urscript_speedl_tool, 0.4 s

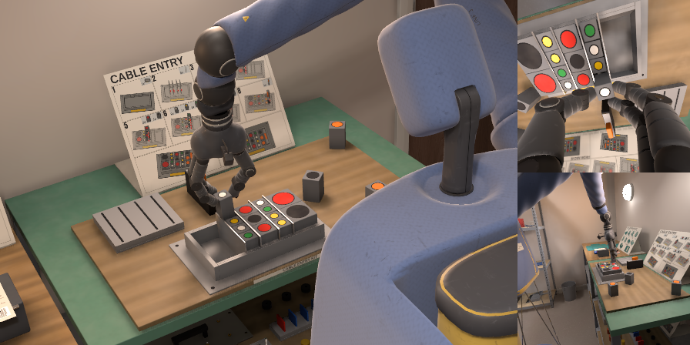R -139 960 1481, -4 99 14, -97 0 -23, 22, tips 0 -23 177, 15 23 178, -15 19 178. Camera 1972, -3 53 85, 100 7 0

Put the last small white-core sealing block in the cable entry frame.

speedl(in_tool([0.011, -0.013, 0.042, -0.15, 0.04, 0.02]), a=5)
rq_move(225)
set_thumb([0.000, 0.000, 0.000])
set_index([0.000, 0.000, 0.000])
set_middle([0.000, 0.000, 0.000])
